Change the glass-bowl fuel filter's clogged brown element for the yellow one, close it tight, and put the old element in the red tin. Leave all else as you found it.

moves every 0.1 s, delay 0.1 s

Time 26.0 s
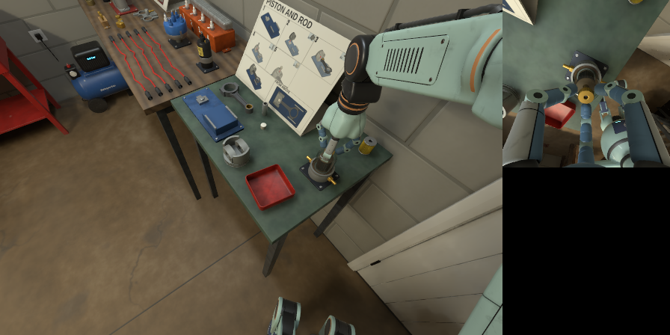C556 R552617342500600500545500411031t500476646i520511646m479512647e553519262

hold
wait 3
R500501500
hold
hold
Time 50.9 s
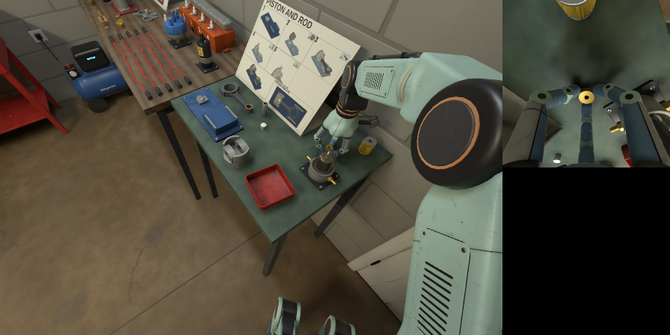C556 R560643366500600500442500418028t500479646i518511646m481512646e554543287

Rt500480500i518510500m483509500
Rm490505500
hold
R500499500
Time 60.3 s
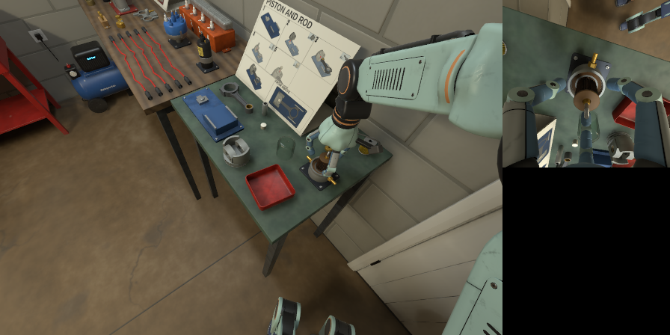C556 R552627342500600500406500465070t500457646i537522646m463521646e554521266

Rt500504500i496497500m504498500
hold
Rt500504500m504498500
Rt500504500i496498500m504498500
Rt500504500i496498500m504498500
Rt500504500i496498500m504498500
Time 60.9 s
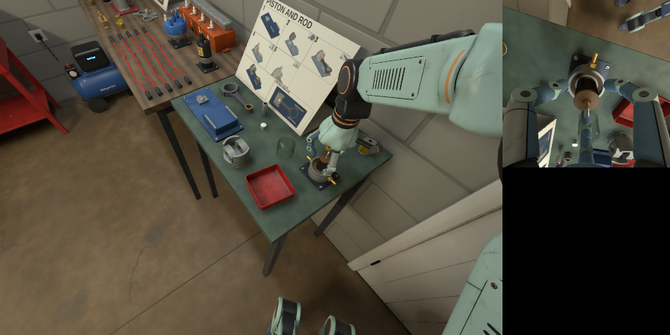C556 R548629344500600500406500466059t500462646i532519646m467519647e550523268

Rt500504500i496498500m504498500
Rt500504500i496498500m504498500
Rt500504500i496498500m504498500
Rt500504500i497498500m504498500
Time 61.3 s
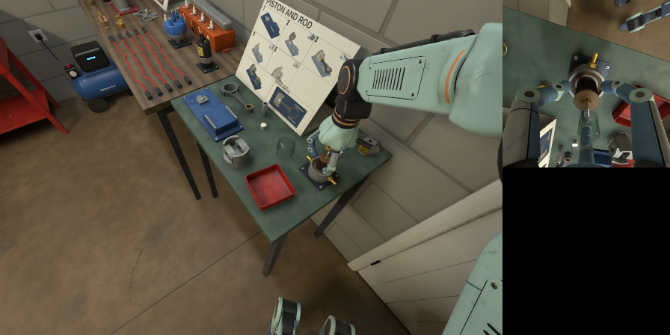C556 R548629344500600500406500466049t500467646i528516646m472516647e550523268

Rt500504500i497498500m504497500
Rt500504500i497498500m504497500
Rt500504500i497498500m504497500
Rt500504500i497498500m504498500
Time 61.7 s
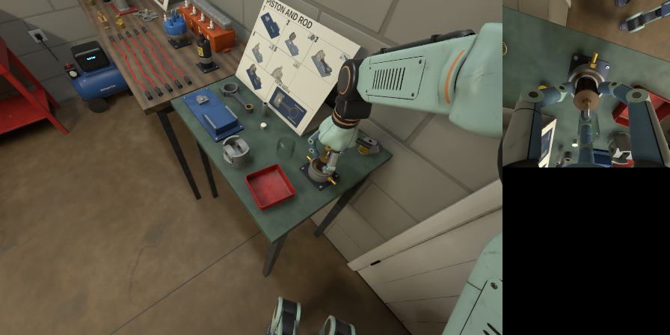C556 R548629344500600500406500466039t500472646i524514646m476513647e550523268

Rt500504500i497498500m504498500
Rt500504500i496498500m504498500
Rt500501500i498499500m503499499
Rt500504498i494496497m507496497
Rt500508497i489494495m512493495
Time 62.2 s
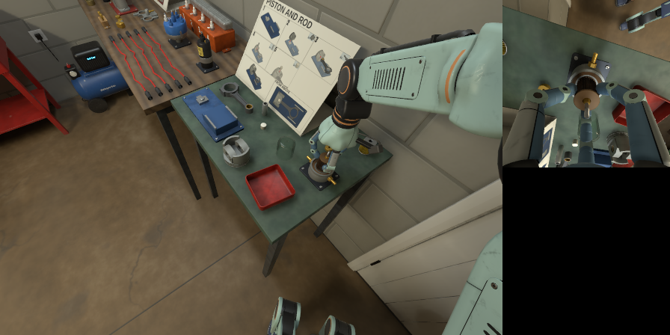C556 R548629344500600500406500466034t500475647i522513647m479512647e550523268

Rt500509496i488493494m512493494
hold
Ri489494495
hold
hold
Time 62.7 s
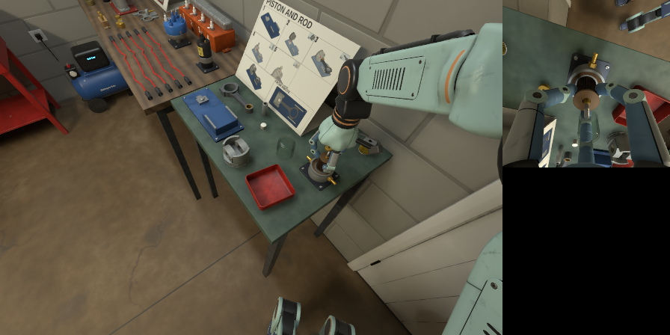C556 R548629344500600500406500466032t500476646i521512646m480511646e550523268

R500496500
R500488500
R500479500
R500470499
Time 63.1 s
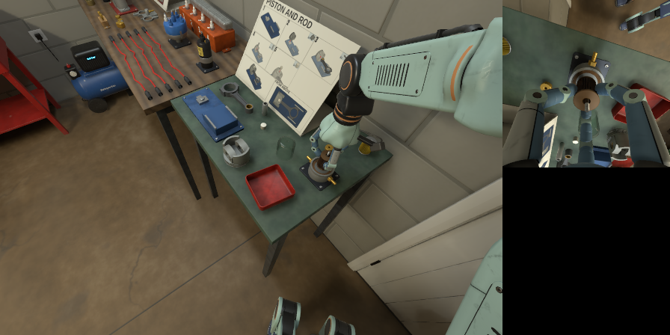C556 R552622342500600500406500465032t500476646i521512646m480511646e554520264

R499463500
R499462500
R498462499
R495462497500501500500
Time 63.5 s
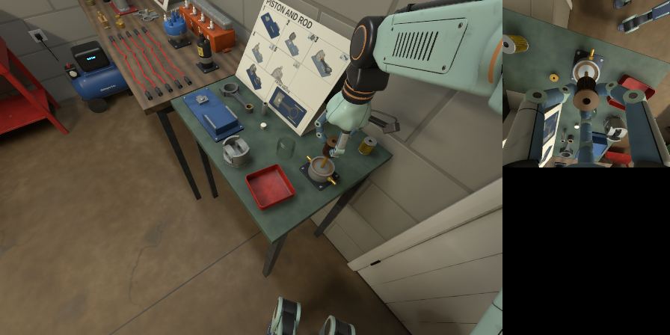C556 R548608344500600500406500466032t500476646i521512646m480511646e549519260

R484474494500503500500
R469496488499504500500
R459514485499506500500
R457524485500506500500
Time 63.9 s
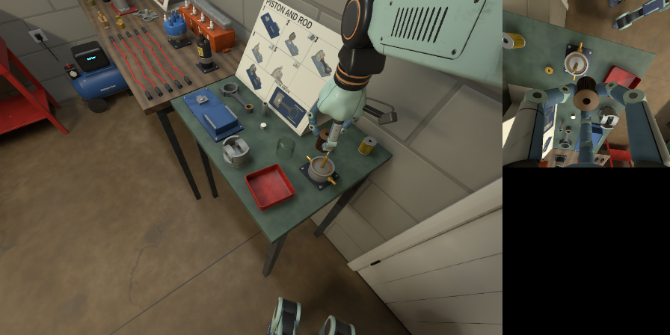C556 R536604339500600500404500472032t500476646i521512646m480511646e546516256

R458528484500506500500
R458529484500506501500
R459530484500506501500
R463530486500506501500
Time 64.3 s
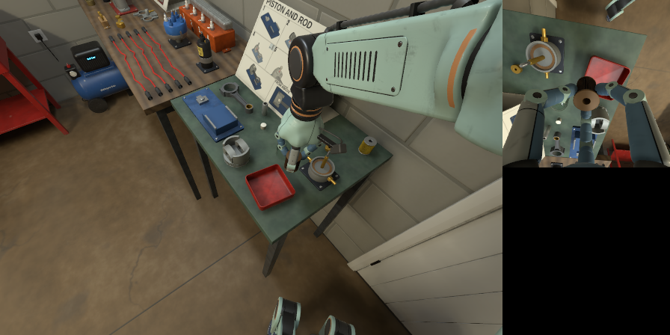C556 R517617332500600500402500480032t500476646i521512646m480511646e542517257

R473527490500504501500
R485522494500502500500
R494513498500501500500
R498505499
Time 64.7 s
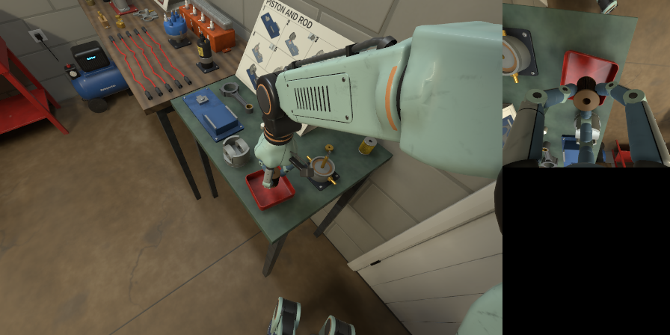C556 R513624327501600500401501484032t500476646i521512646m480511646e542516259

R500501500
hold
hold
hold
R500507500
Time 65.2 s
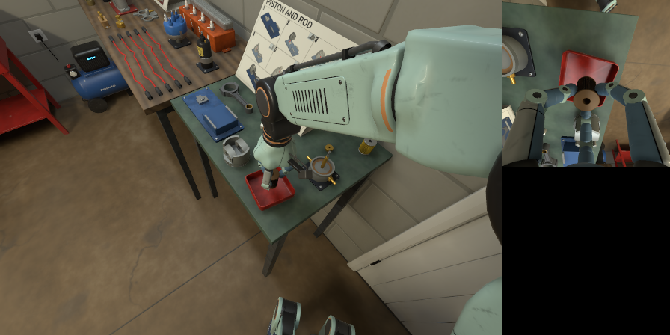C556 R509627329500600500401500485032t500476646i521512646m480511646e538519260

R500515500
R500519500
R500519500
R500516500
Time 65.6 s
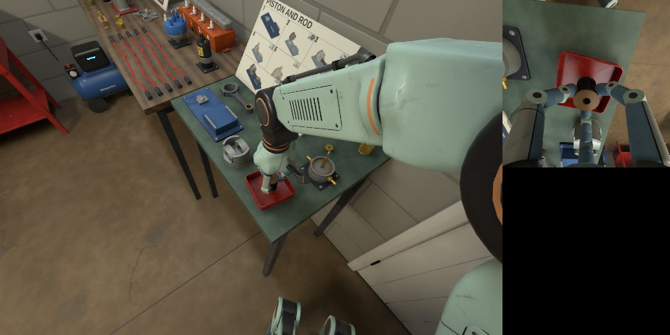C556 R513632327500600500401500484032t500476646i521512646m480511646e541519262

R500511500
hold
R500501500
R500501500
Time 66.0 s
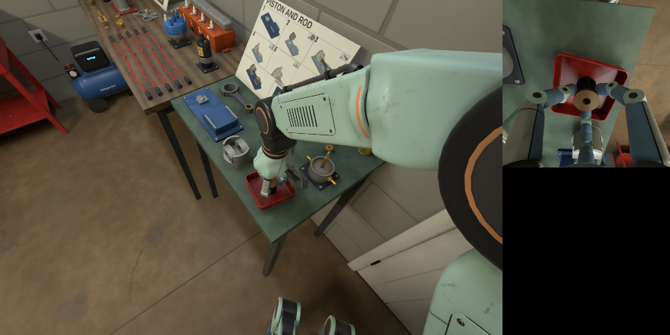C556 R509637329500600500401500485032t500476646i521512646m480511646e537522265

hold
Rt500506498i491496497m508495497
Rt500502499i497499499m503498499
Rt500499500i501500500m499501500
Rt500497500i503501500m498502500
Rt500495500i504502500m496503500
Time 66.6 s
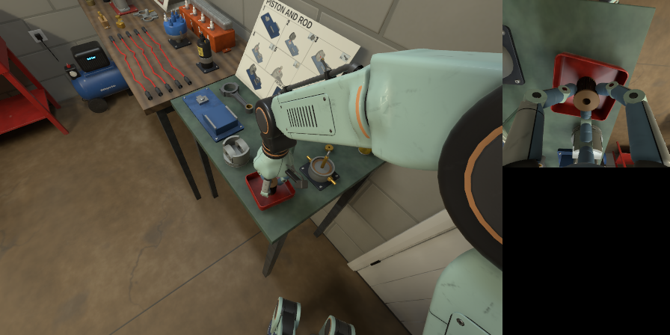C556 R509637329500600500401500485034t500475646i522513646m479512646e537522265

Rt500489500i510506500m489506500
Rt500491500i508505500m491505500
hold
hold
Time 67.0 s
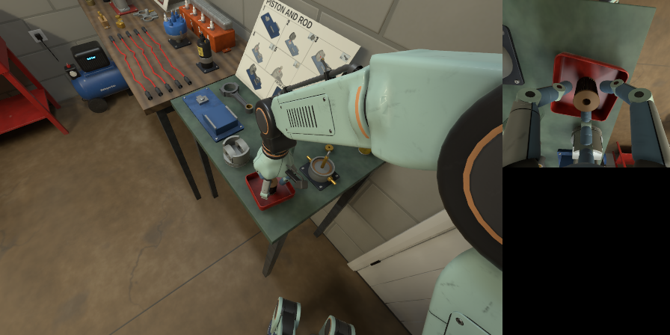C556 R509637329500600500401500485054t500465646i531517646m470517646e537522265

hold
R500499500
R500493500
R500484500
R500471500
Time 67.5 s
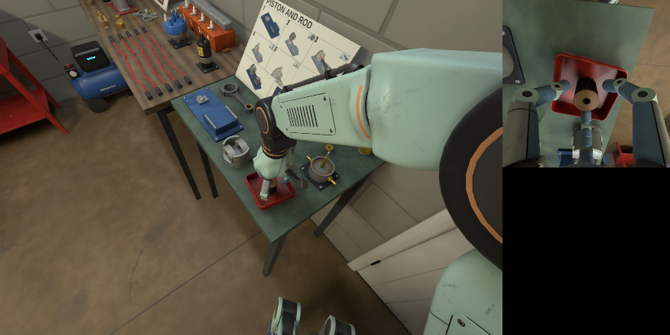C556 R513633327500600500401500484057t500464646i532518646m469518646e541519262

R501459500
R508454503500501500500
R517458507500502500500
R530472514499503500500
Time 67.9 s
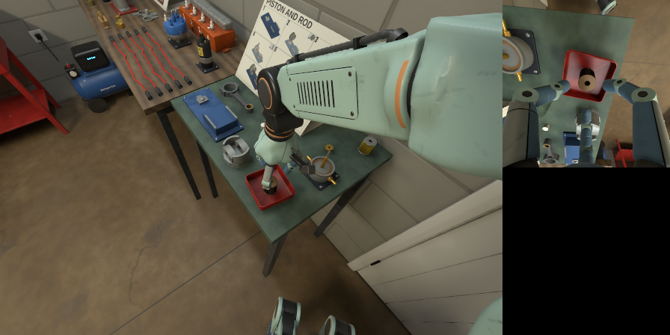C556 R512618330500600501401500486057t500464646i532518646m469518646e541516256

R541486519499504500500
R546496522500505500500
R547500522500505500500
R547501522500505499500
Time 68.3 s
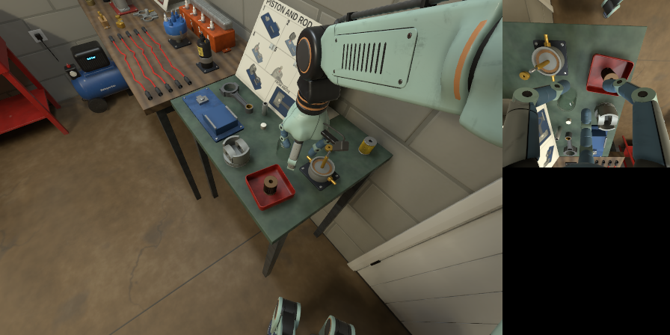C556 R533610337499600500400499492057t500464646i532518646m469518646e549516258

R548501522500505499500
R548501522501505499500
R548501522501505499500
R548500523500506500500
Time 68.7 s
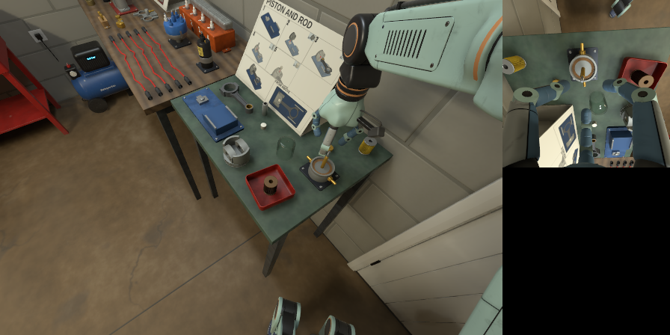C556 R554610346500600500400500499057t500464646i532518646m469518646e555520264

R548501523500506500500
R548501522501505499500
R547501522501505499500
R546504521500505499500
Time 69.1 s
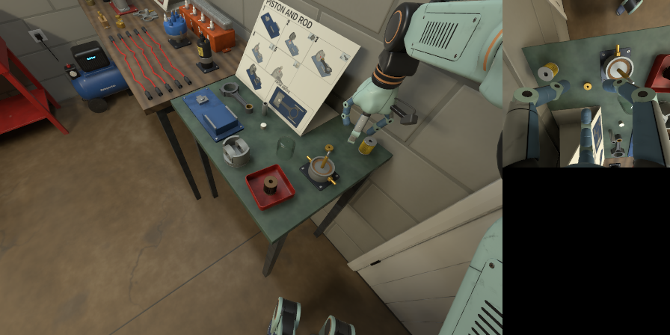C556 R575610356499600500400499508057t500464646i532518646m469518646e562528274

R543510520500505499500
R532521515
R520531510501502500500
R510528505
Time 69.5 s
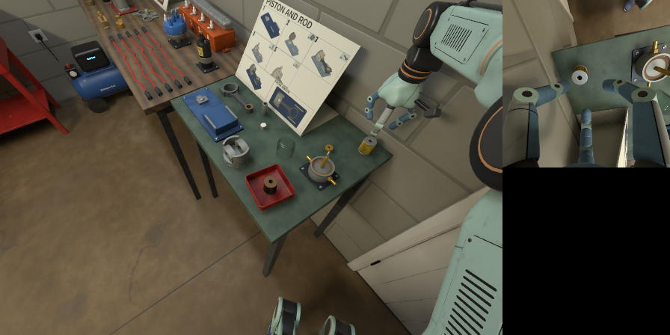C556 R591617364500600500401500513057t500464646i532518646m469518646e569539282

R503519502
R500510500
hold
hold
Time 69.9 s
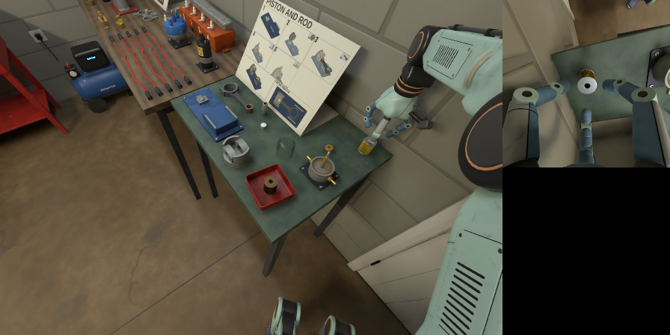C556 R590627366500600500401500515057t500464646i532518646m469518646e566542285

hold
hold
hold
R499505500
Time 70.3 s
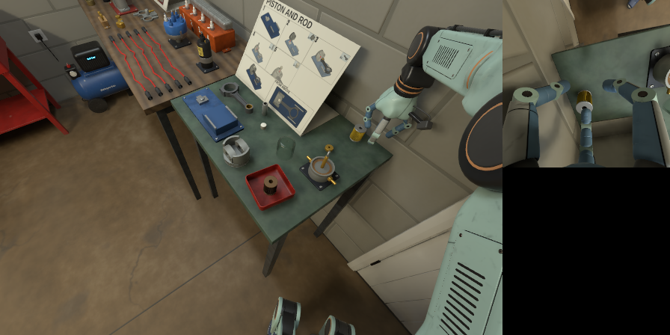C556 R590627366500600500401500515057t500464646i532518646m469518646e566542284

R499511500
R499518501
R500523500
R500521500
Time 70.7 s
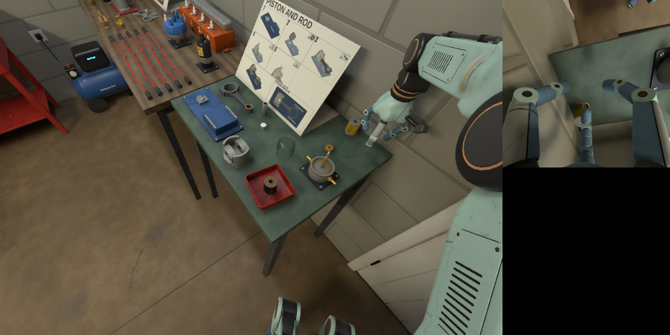C556 R589632366500600500401500515057t500464646i532518646m469518646e566544286

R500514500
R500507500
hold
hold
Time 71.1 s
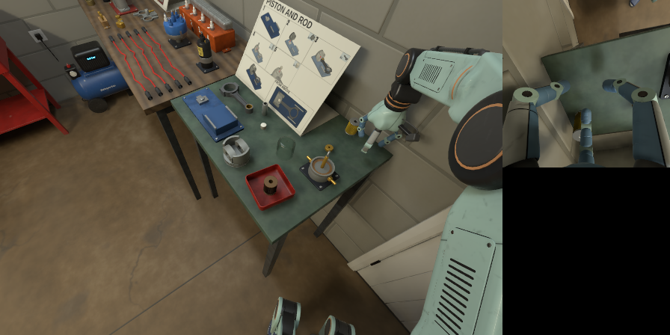C556 R593636365500600500401500514057t500464646i532518646m469518646e570543285

hold
hold
R499494500501500499500
R499486500503500498500
R499475502504501497500
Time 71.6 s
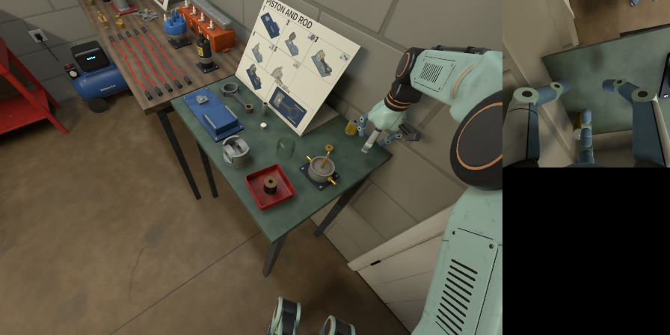C556 R592633365501600502401501514057t500464646i532518646m469518646e569541284

R497469506504503497500
R493478519504509497500t500500501i499500501
R490491532504514497500
R489500537504515497500
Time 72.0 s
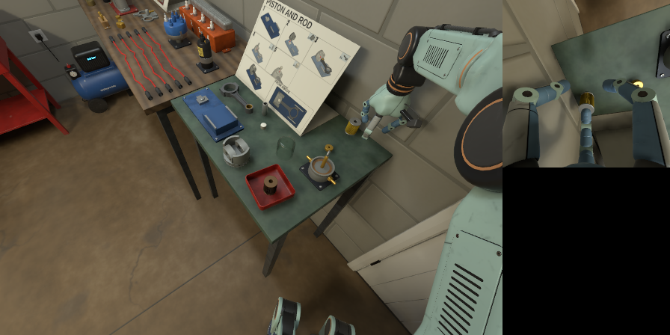C556 R587626374506599508404504527057t500464647i531518647m469518646e563543287

R489501536504515496500
R491501526504512496500
R494501516503507497500
R498501508502503499500
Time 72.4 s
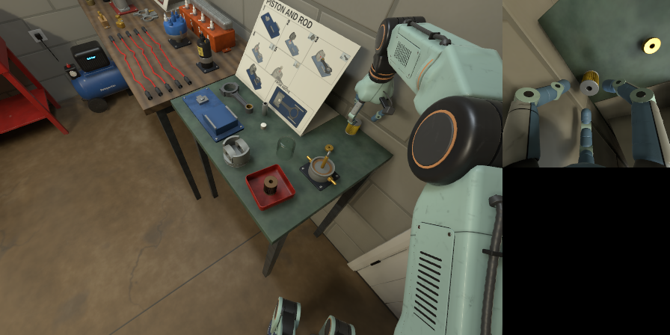C556 R586624384513598511410507543056t500464647i531518647m469518646e564551292

hold
R500500500
hold
hold
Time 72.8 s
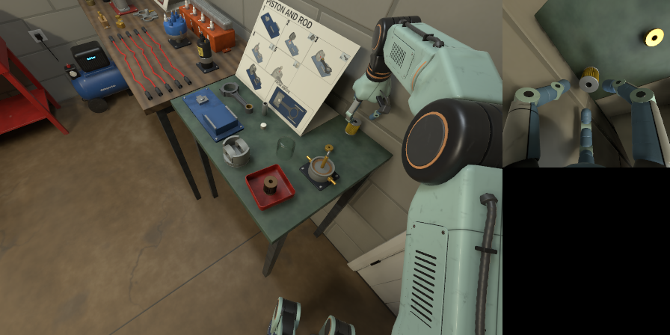C556 R583626386513598512411507544056t500464647i531518647m469518646e560553294

hold
hold
R501505501
R501512502
R500520502
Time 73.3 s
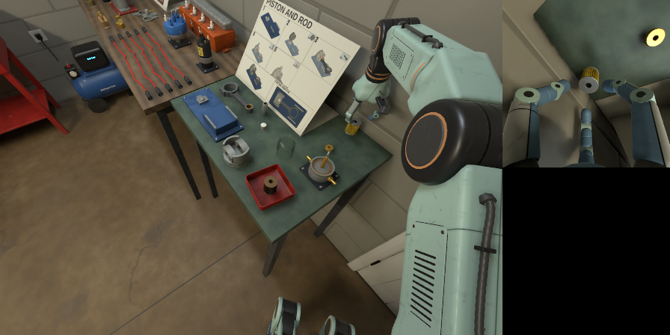C556 R583629387513598512411507544056t500464647i531518647m469518646e560555294

R500524501
R500521500
R500515500
R500507500
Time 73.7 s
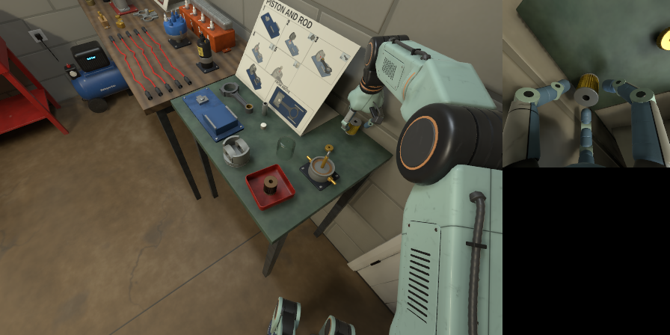C556 R586635386513598512410507544056t500464647i531518647m469518646e564555294

hold
hold
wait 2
Rt500506500i495497500m504498501
Rm504498501
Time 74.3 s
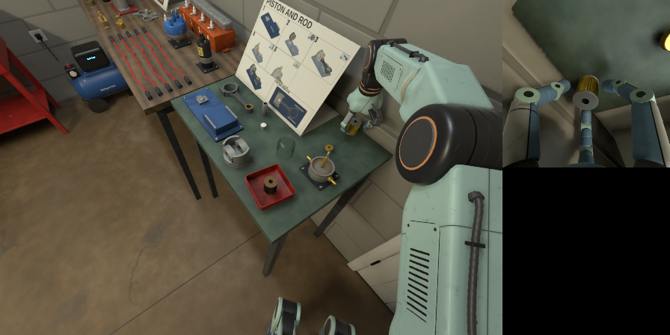C556 R583638387513598512411507544055t500465647i530518647m469518647e560557296

Rt500506500i495497500m504498500
Rt500506500i495497500m505497500
Rt500506500i495497500m506497500
Rt500506500i495497500m505497500
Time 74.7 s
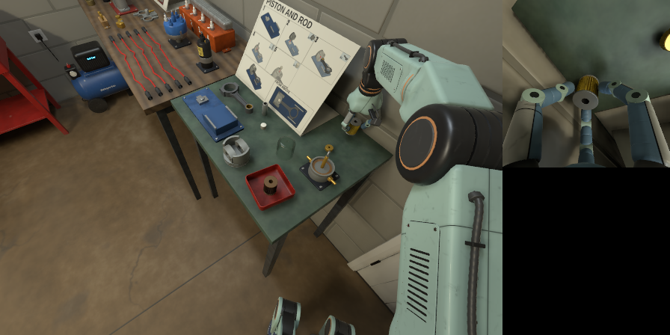C556 R583638387513598512411507544040t500473647i524514647m475515647e560557296

Rt500506500i495497500m505497500
Rt500503500i495497500m506497500
Rt500503498i495497498m505497498
Rt500507496i491495495m509495495
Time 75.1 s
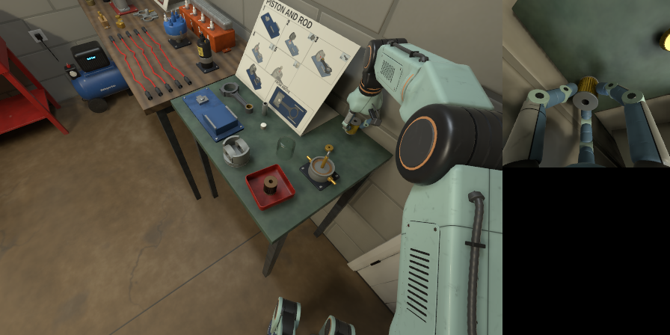C556 R583638387513598512411507544034t500476647i522512648m478513648e560557296

Rt500511495i486492493m513492493
hold
R500496500i487493494
R500490500
